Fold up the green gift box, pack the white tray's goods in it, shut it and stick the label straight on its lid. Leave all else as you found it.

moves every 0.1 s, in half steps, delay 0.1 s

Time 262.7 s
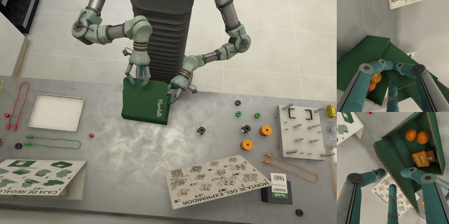C572 R468725355491574434591533525033t500475647i522512647m479512647e409704411 L505758346451526417539421452001t500506645i507497642m490494647e598733423

R496542479473500503500t500501500
R498528491471500502500t500503500i498499500m502499500
R498512500471500502500t500504498i495497498m506497498
R499506504473500503500t500503500i498499500m502499500
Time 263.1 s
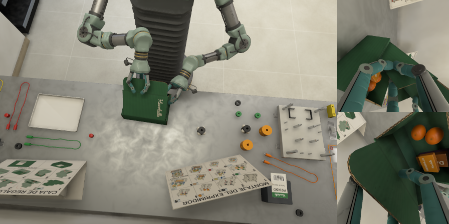C572 R468733351489563423590539519026t500479647i519511646m482510647e409713415 L505758346451526417539421452001t500506645i507497642m490494647e598733423

R499502506473500503500t500503499i497498499m504498499
R501504506473500503500t500510496i489494494m512494494
R501504506471500504500t500518491i478487487m522487486 L500500502498500498500
R499504506468500506500t500520488i474485481m525486481
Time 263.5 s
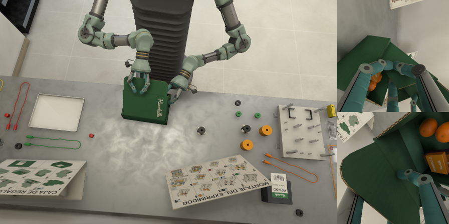C572 R468733351488549414589543512010t500487643i514508644m491505643e408718418 L505758346451526417539421452001t500506645i507497642m490494647e598733423

R499502506462500507500t500510494i480489486m514492490
R498502508456500506500t500510495i479488486m514492491
R498502508454500505500t500506498i483491490m510495494
R498502508452500507500t500502500i488494494m506497498
